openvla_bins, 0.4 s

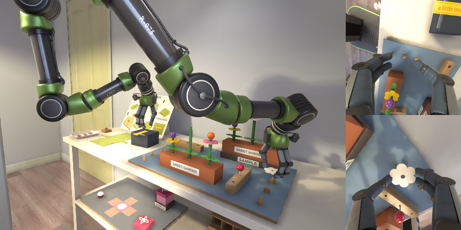R 350 192 685, -3 99 16, 25 16 -95, 46, tips 0 -32 145, 12 32 147, -12 31 147. L -122 41 900, -10 97 20, 51 -12 85, 47, tips 0 33 145, 12 -31 147, -12 -32 147. Camera 1114, 3 -99 -16

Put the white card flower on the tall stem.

83 80 146 128 124 127 64 128 128 128 128 128 128 128 128 128 128 128 128 128 128 128 96 128 128 128 128 128 128 128 128 128
